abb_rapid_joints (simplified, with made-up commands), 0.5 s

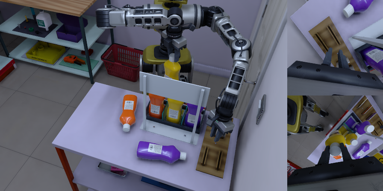R joints 118 19 -88 101 -59 93 -43, 344 -6 330, -4 5 -100, 80 60 0, 33. L joints 92 18 -109 44 -73 70 -41, 627 175 106, 10 -10 -99, -90 -43 -5, 20. Torso joints 479. Base. Camera 1347 -135 1103, -70 0 -72, -1 100 0
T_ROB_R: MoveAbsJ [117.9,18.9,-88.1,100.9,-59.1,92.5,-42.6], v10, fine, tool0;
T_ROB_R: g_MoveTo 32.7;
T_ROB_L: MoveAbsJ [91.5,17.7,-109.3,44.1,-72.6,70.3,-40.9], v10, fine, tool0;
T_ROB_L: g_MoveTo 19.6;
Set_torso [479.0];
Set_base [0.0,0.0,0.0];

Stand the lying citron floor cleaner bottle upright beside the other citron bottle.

T_ROB_R: MoveAbsJ [113.3,10.4,-87.7,89.2,-63.1,95.0,-66.7], v100, fine, tool0;
T_ROB_R: g_MoveTo 23.2;
T_ROB_L: MoveAbsJ [91.6,17.8,-109.3,44.3,-72.6,70.2,-40.8], v10, fine, tool0;
